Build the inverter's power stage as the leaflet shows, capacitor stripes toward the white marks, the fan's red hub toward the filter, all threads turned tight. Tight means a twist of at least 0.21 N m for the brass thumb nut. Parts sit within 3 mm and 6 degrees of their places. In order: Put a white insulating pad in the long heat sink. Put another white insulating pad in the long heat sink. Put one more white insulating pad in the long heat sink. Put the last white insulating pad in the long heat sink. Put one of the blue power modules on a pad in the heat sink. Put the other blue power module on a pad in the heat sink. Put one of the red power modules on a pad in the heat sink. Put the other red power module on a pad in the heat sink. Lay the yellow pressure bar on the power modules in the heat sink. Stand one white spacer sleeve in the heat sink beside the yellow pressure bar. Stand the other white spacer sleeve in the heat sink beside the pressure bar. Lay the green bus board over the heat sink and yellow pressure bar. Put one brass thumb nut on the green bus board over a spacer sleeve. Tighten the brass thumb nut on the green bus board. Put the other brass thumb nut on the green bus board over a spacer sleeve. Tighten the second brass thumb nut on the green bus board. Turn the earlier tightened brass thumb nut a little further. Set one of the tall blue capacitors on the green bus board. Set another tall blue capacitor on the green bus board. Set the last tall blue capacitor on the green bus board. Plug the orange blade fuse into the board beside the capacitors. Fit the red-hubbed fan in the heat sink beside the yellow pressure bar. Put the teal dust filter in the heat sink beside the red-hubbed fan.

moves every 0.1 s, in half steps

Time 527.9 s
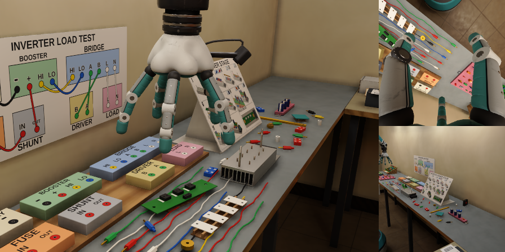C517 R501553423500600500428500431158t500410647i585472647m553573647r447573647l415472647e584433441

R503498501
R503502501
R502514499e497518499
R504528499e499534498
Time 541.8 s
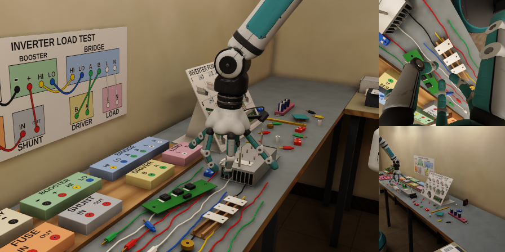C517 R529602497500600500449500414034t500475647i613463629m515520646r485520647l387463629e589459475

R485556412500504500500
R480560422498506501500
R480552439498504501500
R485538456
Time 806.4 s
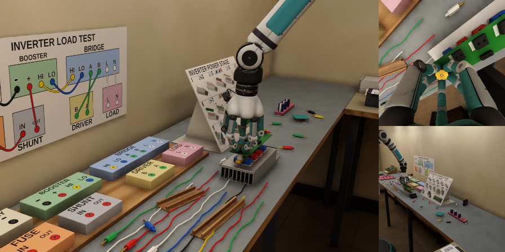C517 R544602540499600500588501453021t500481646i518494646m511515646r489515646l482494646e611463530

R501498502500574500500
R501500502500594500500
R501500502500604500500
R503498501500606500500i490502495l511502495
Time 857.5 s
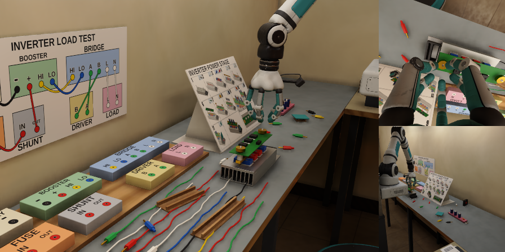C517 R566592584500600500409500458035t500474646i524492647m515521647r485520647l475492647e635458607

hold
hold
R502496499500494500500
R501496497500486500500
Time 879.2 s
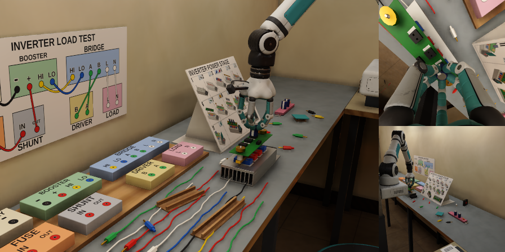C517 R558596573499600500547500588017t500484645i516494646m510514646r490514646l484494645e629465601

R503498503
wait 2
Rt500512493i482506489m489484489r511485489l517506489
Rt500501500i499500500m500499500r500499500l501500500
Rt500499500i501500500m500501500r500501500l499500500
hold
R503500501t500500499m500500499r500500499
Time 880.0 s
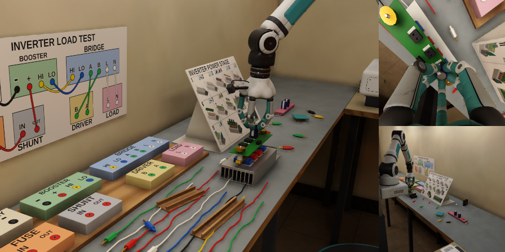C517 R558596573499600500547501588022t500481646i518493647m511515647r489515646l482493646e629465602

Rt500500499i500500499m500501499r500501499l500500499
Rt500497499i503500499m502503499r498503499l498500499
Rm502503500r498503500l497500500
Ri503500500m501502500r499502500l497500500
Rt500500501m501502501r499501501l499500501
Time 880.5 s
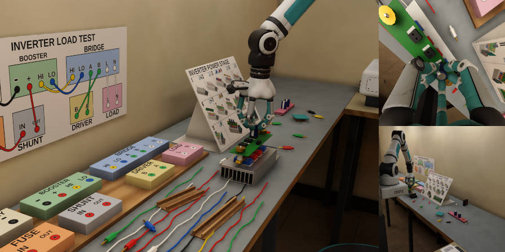C517 R558597574499600500547500588028t500478645i521493646m513518646r487518646l479493646e629465602

Rt500499501i502499501m501501501l499500501
Rt500499501m501501501r499501501
Rm501501500l499500500
Rt500499501
Ri501500500
R503488501t500498500i502500500m501501500r499501500l499499500
R503470503
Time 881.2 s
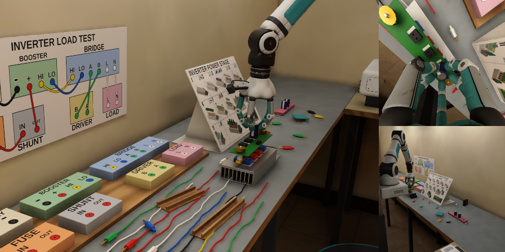C517 R558596573499600500547500588032t500476647i523492646m514520646r486519647l477493646e629465602

R507460519t500499500
R515462544
R523470570l499500500
R533482590
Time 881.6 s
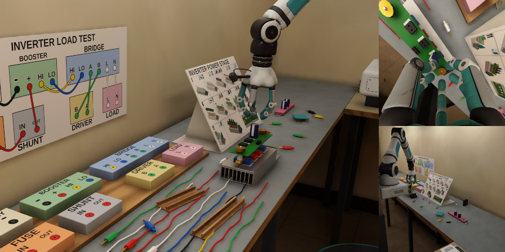C517 R560588582499600500547501588033t500475647i524492646m514520646r486520647l477492646e634459607

R539492599
R541502600
R544508601
R544512601
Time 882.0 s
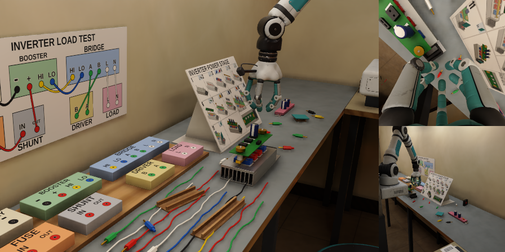C517 R568589604499600499547501588034t500475647i524492646m515520646r486520647l476492646e639453617

R543516599
R543518599
R545518598
R543516599
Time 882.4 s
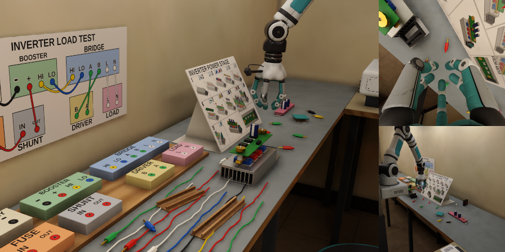C517 R577593625499600499547501588034t500475647i524492646m515520646r486520647l476492646e642451625

R543516599
R543518599
R541518600
R542516602
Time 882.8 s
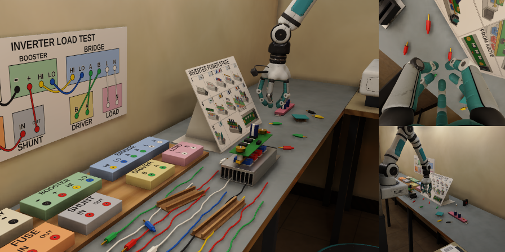C517 R586597647499600499547501588034t500475647i524492646m515520646r486520647l476492646e643451635

R542514602
R541514600
R539512601
R538510603
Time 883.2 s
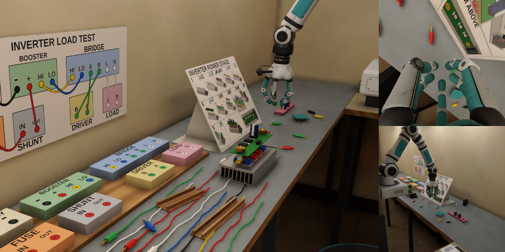C517 R594600669499600499547501588034t500475647i524492646m515520646r486520647l476492646e645452646

R538510603
R538508601502498499500
R538508601
R536508604
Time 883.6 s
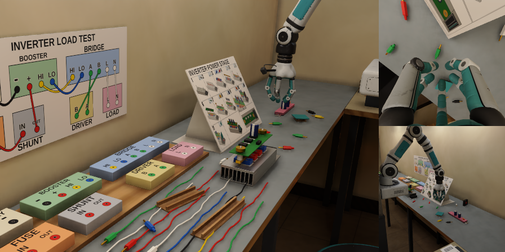C517 R601602691499600499546501589034t500475647i524492646m515520646r486520647l476492646e647455657

R536510604
R536510602
R538512601
R538516601
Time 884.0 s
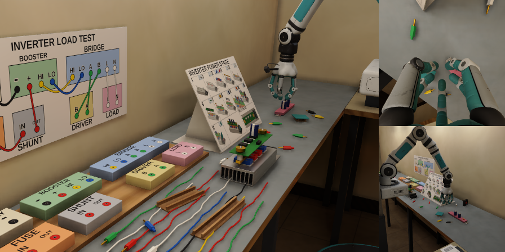C517 R608605711499600499546501589034t500475647i524492646m515520646r486520647l476492646e649460669

R536518598
R533520590
R529520573
R521518554
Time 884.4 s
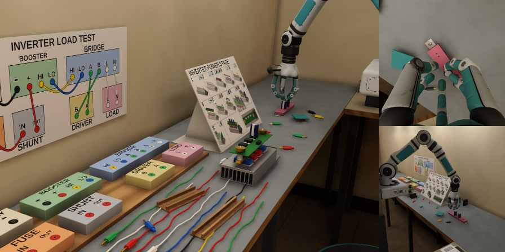C517 R616610733499600499546501589034t500475647i524492646m515520646r486520647l476492646e652468680

R513510534
hold
hold
hold
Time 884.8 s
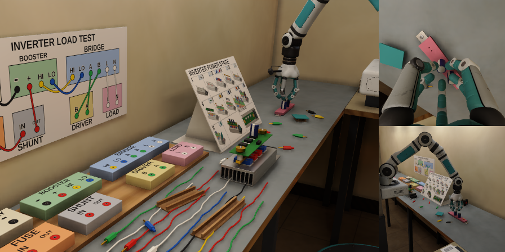C517 R617611738499600500546501589034t500475647i524492646m515520646r486520647l476492646e652470683

R501500497
R502502499
R499512498
R499522496502498499500
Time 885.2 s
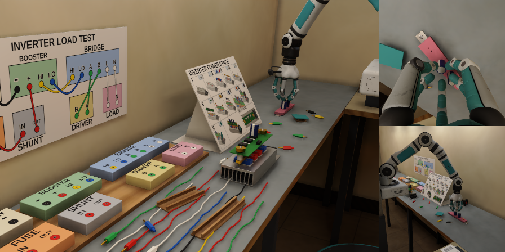C517 R617612738500600500546500589034t500475647i524492646m515520646r486520647l476492646e652471683

R499526496
R501520497500500500500
R501510497
R502502499
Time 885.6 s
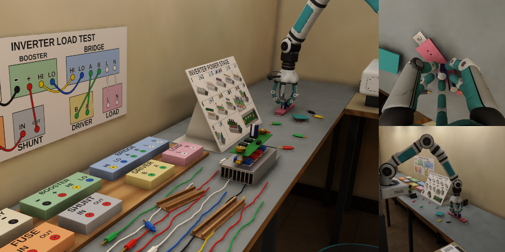C517 R617617737500600500545500589034t500475647i524492646m515520646r486520647l476492646e650473685

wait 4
R501498497
R500498496
hold
hold
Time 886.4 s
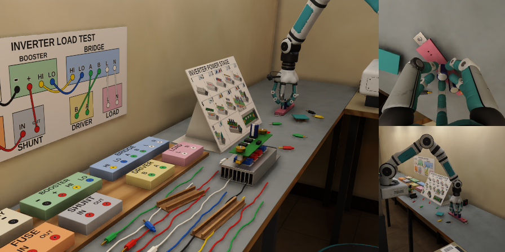C517 R617617737500600500545500589034t500475647i524492646m515520646r486520647l476492646e650473685

hold
Rt500503500i497501500m498497500r502497500l503501500
Rt500507500i494502500m496495500r504494500l506502500
Rt500510500i491503500m494492500r506492500l509503500
Rt500505500i495502500m497496500r503496500
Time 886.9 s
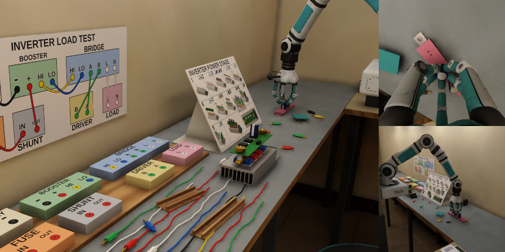C517 R617617737500600500545500589022t500482647i518494647m511516647r489516648l482494647e650473685

Rt500500499i495502500m500499500r500499500
Rt500505497i494502497m496494496r504494496l505502497
Rt500511494i487504492m491487491r509487491l512504492
Rt500515492i480506487m487482487r514481486l519506487
Rt500515492i480507487m487481487r514481486l520507488
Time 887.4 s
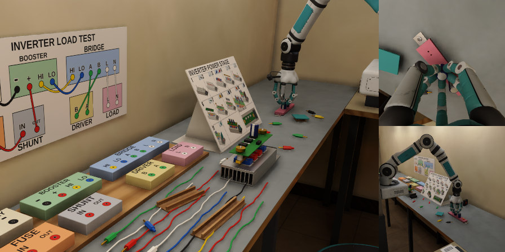C517 R617617737500600500545500589019t500483646i516494646m510515646r490515647l484494646e650473685

Rl519507488
Rm487482487
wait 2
R499482492
R495468483
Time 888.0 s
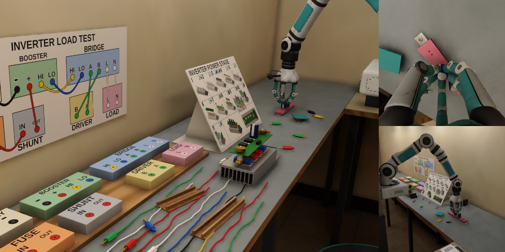C517 R616615736500600500545500589019t500484646i516494646m510515646r490515647l484495646e650472684

R486464458
R479466435
R470466419
R465464411
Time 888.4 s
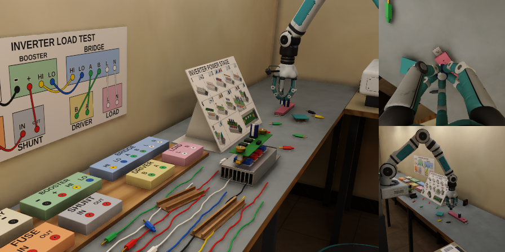C517 R611608722500600500545500589019t500484646i516494646m510515646r490515647l484495646e650465675

R463464405
R463466405
R462468408
R462470408
